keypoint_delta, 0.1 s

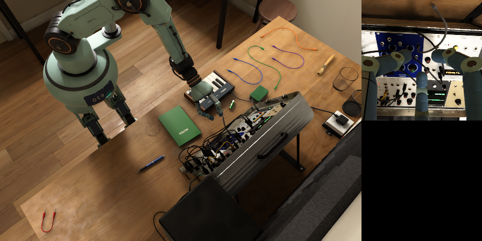R 122 966 585, 55 56 -62, 83 -38 40, 33, tips 0 -25 147, 21 12 147, -21 12 147. Base. Camera 1099, -2 87 50, 100 3 0

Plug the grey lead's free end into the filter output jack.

R514497506480526514490537524t500500500i500500500m500500500 B500500500
